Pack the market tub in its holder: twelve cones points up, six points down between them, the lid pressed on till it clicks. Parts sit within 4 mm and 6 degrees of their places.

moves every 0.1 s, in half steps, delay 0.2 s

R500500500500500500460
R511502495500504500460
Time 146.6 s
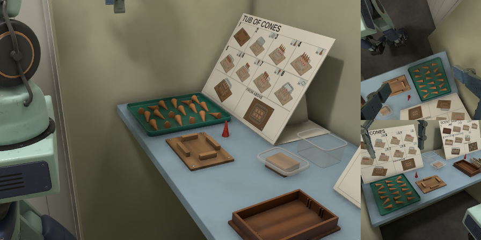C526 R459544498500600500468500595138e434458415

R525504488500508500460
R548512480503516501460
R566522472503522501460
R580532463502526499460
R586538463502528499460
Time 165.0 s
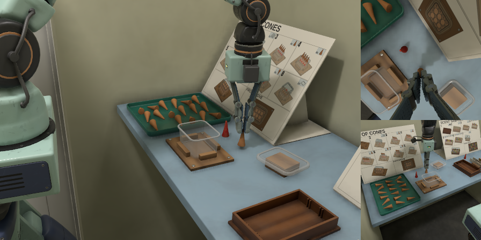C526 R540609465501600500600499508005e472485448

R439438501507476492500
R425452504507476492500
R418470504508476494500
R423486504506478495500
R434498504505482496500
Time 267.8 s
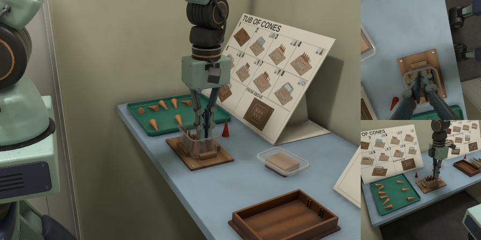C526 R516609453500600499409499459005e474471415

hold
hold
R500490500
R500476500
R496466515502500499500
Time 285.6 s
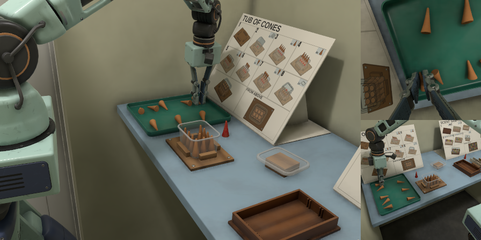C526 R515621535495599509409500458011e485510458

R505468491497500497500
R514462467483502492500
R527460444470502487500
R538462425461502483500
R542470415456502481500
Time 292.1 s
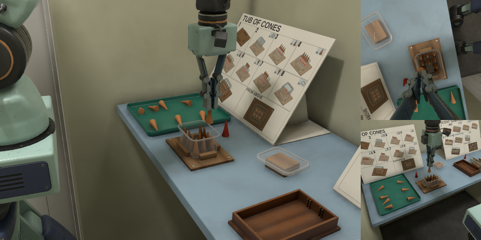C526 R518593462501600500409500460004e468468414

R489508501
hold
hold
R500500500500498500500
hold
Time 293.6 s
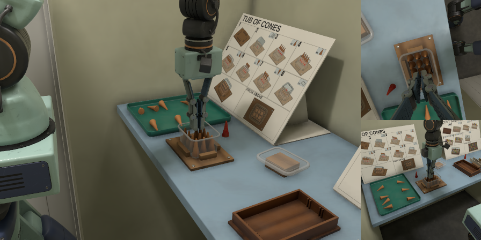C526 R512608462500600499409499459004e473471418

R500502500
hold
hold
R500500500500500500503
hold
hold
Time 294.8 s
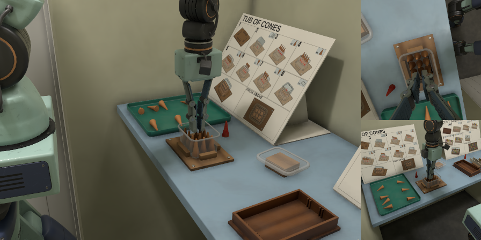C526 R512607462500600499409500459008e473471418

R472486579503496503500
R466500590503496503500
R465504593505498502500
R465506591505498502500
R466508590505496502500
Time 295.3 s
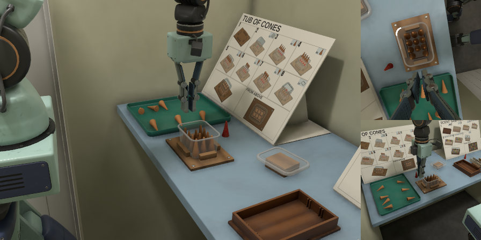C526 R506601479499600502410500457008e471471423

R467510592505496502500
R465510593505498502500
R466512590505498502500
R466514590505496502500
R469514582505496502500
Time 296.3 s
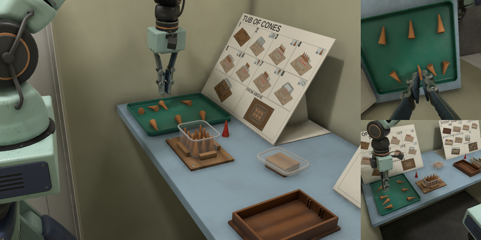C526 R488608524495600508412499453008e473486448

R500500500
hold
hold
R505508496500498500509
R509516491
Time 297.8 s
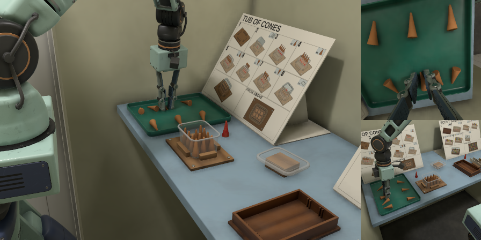C526 R490621524494599509412499452017e477493452

R500500500500500500492
hold
hold
hold
R500498500
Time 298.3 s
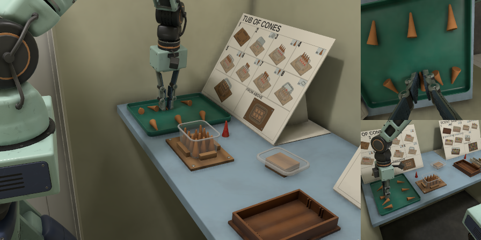C526 R490621524494599509412500452011e477493452

R502484499499500498497
R507470492497500497500
R528462474486502493500
R549464453474504487500
R560464439466504483500
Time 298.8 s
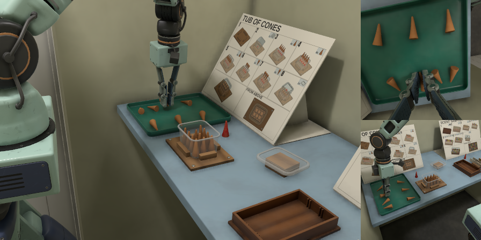C526 R491616523496600507412500452010e476491451

R566464432462502480500
R569464433460502481500
R571466430460504481500
R571472430460504481500
R571474430460504479500
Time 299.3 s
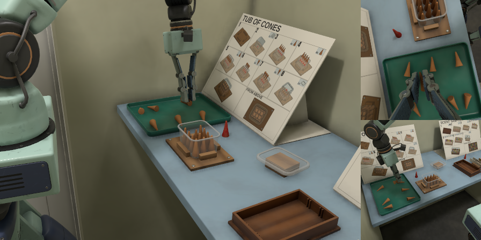C526 R506607508510597479411500455010e471490454

R573478429460504479500
R572482427460504481500
R574486426459502482500
R572492427459502483500
R571504430461502483500
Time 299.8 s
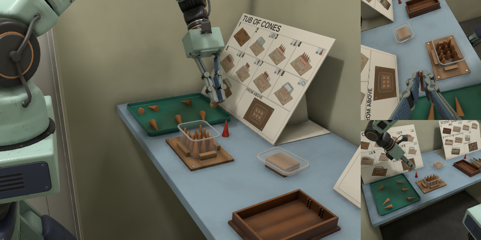C526 R528599487526578443409500459010e471497461

R572514427461504483500
R567530434464502484500
R560544439466502483500
R545554455469502486500
R529556471476500491500
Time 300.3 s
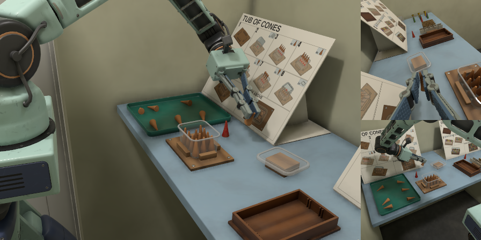C526 R546603468533549419408500462010e476515468

R513546485487498495500
R505534496
R501522502
R500514500
R500506500
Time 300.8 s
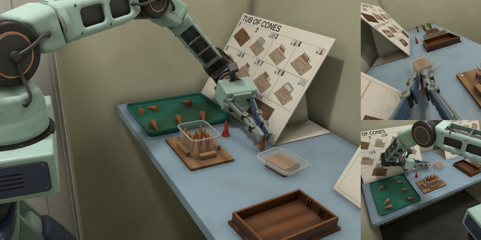C526 R551615463535535413407500462010e480535472

R500502500499500498500
hold
R500502500500500500500
R500502500501500502511
hold
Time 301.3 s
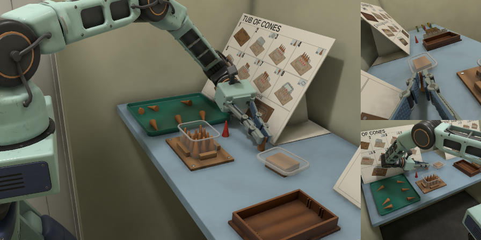C526 R551616463536534413407501462010e480537472

hold
hold
R500498500502500499500
R500496500511500504500
R498496501522500510500
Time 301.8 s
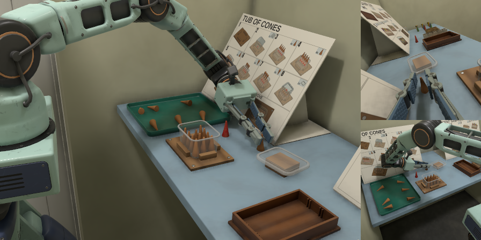C526 R551616463536535413407500462021e480537472

R500494500535500515500
R500492500546500519500
R500490500551502521500
R498490501551502521500
R501492502552500522500
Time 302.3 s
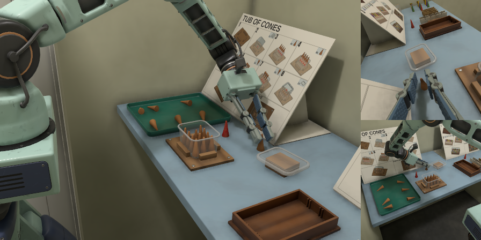C526 R552615463530561427408500462021e482519465

R500492500554500522500
R501492497554502522500
R501494497551502521500
R503496497549500521500
R503498497547500520500
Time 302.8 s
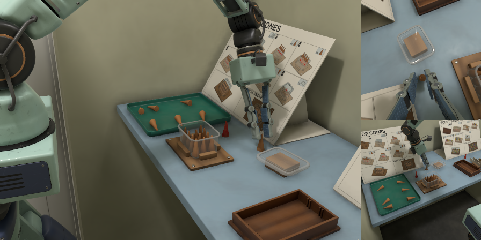C526 R552613463514593465407500463021e488496442

R503500497538500516500
R501500497527500512500
R500500500514500507500
hold
hold
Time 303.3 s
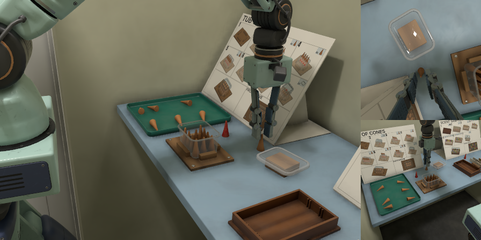C526 R552612462501600498407500462021e495490419

hold
R500500500500500500485
hold
hold
hold
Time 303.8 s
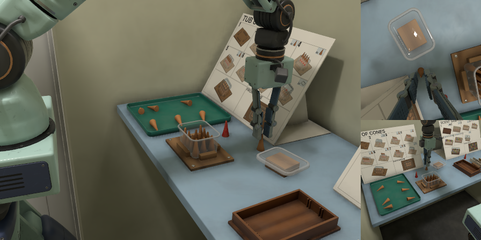C526 R552612462500600499407500462014e495491418

R500498500
R498486501
R494470501
R475458503
R453452504
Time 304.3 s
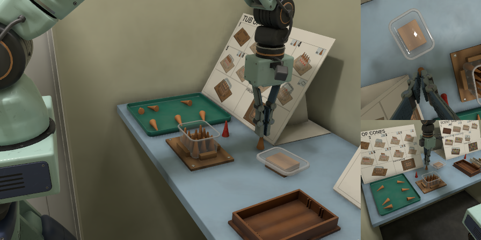C526 R552610462500600499407500462005e495490418

R433452508500498500500
R421458510
R413464511501498502500
R413470511501498502500
R414476509499498503500
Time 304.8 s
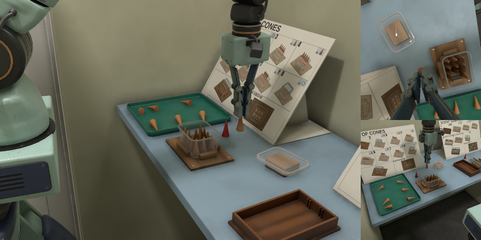C526 R539599464501600499408501461005e483478416

R415482510499498503500
R424490511
R440498508
R459506506499498503500
R475510503
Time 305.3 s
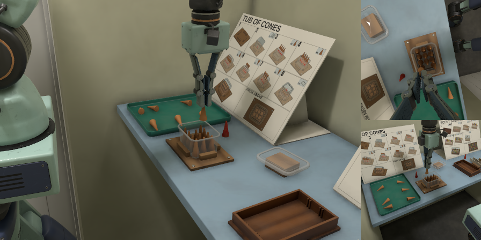C526 R514593467500600500408500460005e469468415

R489508501
hold
hold
hold
R500512500
R500526500
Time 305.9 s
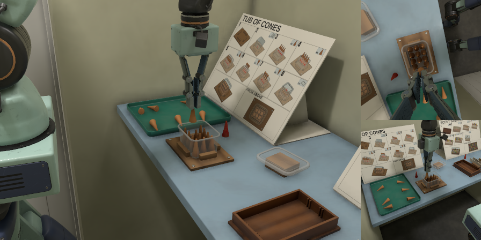C526 R509595467499600499409499459005e466467416

R500540500
R500548500
R499548503
R500540500
R500528500
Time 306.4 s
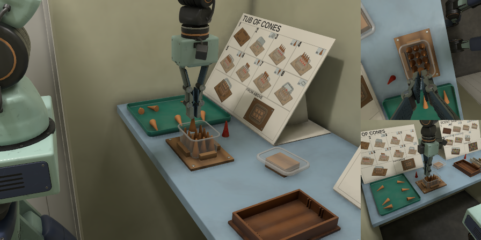C526 R509603467499600499409499459005e471470418

R500516500
R500508500
hold
hold
hold
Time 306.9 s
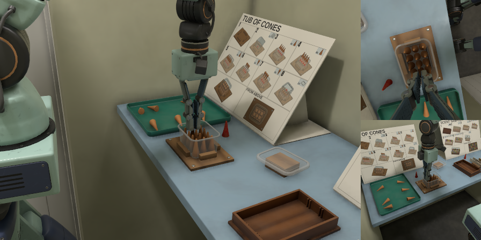C526 R509610467499600499409499459005e475473421

R500500500502500499504
hold
hold
hold
R500496500
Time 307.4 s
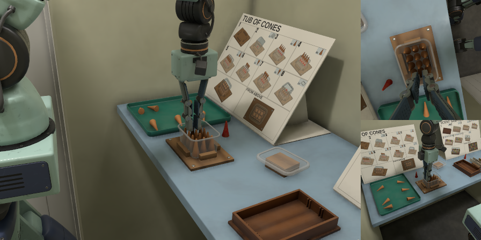C526 R509610467500600500409500459010e474473420

R500488500
R500478500
R500472500
R500470500
R500472500
R500480500
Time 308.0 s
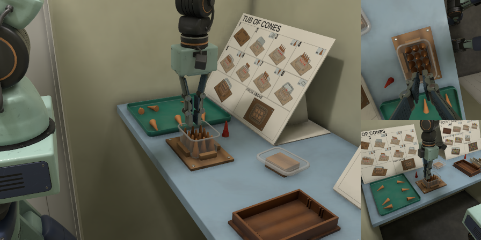C526 R509605467500600500409500459010e472471419

hold
hold
hold
R492492510500502500516
R482484524
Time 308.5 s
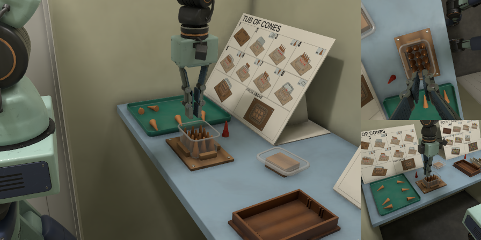C526 R509601467500600500409500459010e470469417

R467488544503506501500
R455498560505508502500
R447506572506508504500
R444512579508510503500
R442516579508510503500
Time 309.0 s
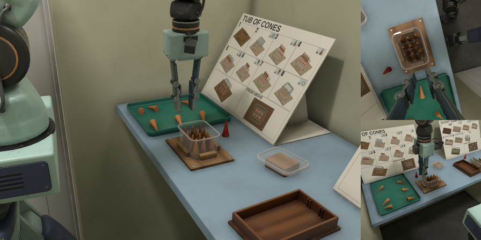C526 R503599476499600502407500463026e467469420

R440516580508510503500
R442518579508510503500
R441520578510512502500
R441522578510512502500
R444522574508510503500
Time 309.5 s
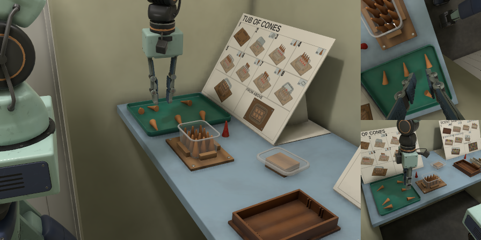C526 R487603497497600508404500472026e466472432

R451522566507508501500
R461520553507506501500
R472518535505504502500
R485516520
R493510510502502499500
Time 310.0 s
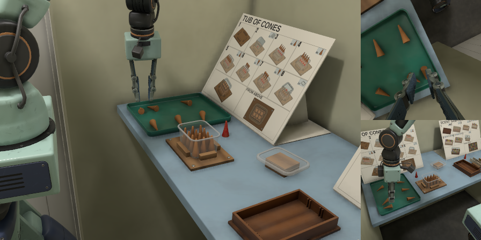C526 R473609516497599515402500480026e464477444

hold
R500500500
hold
R500502500
R498510501
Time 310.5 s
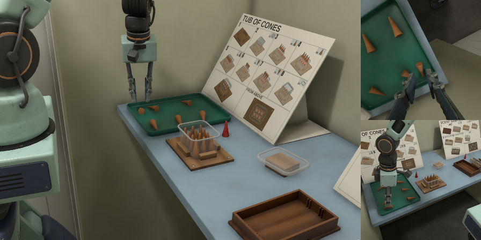C526 R471612519497599516402500482026e463478447

R500520500
R500528500
R500530500
R500524500
R501516497
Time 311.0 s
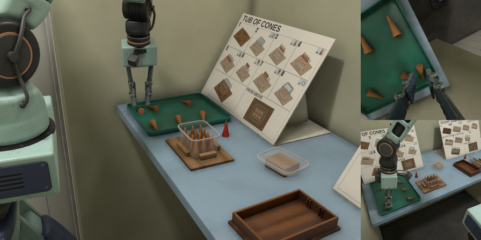C526 R471616519497599516402500482026e464480449

R506510489
R510506478
R512502473
R512500477
R505500487
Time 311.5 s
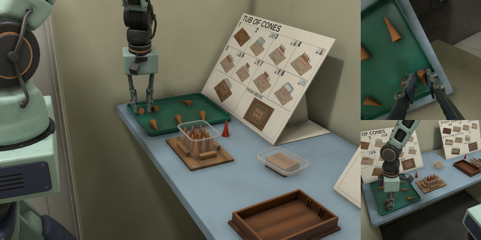C526 R472620516497599516402500482026e465482450

R502500495
hold
hold
R501500502500490500500
R503500501500480500500
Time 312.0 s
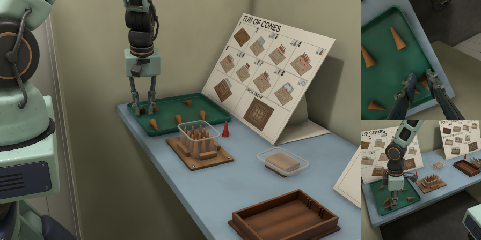C526 R473620513497599516402500482026e466481447

R503500501500478500500
R503500501500480500500
R500500500500488500500
hold
hold
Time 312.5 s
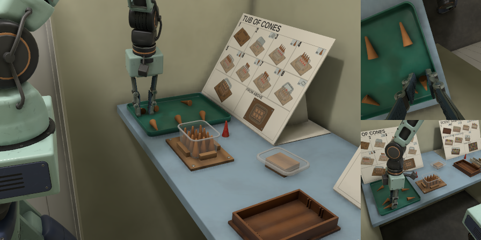C526 R474620513495599516406500466026e470482446

hold
R500500500500500500491
hold
hold
hold
R502492499
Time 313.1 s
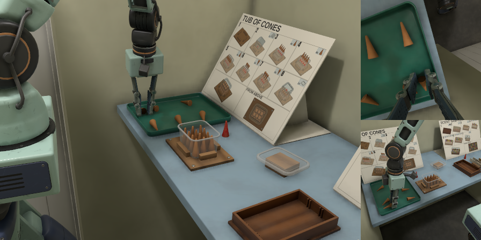C526 R474620513494599516406500466019e470482446

R501474497498498501500
R511458486488496497500
R529450467471494489500
R541450450459492483500
R549454438451490480500
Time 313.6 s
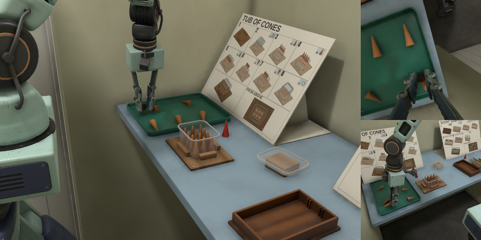C526 R475615512495599512407500465019e469480444

R555458433448490478500
R556462430449490475500
R555466429449488475500
R556470426449488475500
R558474425450488472500
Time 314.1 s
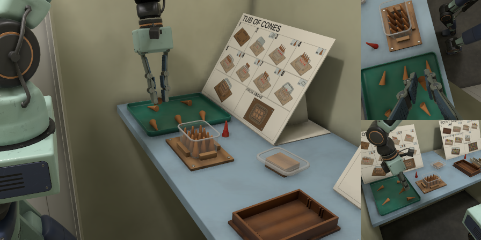C526 R488602496514595471410500457019e461480449

R557476423449488470500
R557478423451490470500
R559484422451490470500
R554490427456490472500
R549496434462490474500
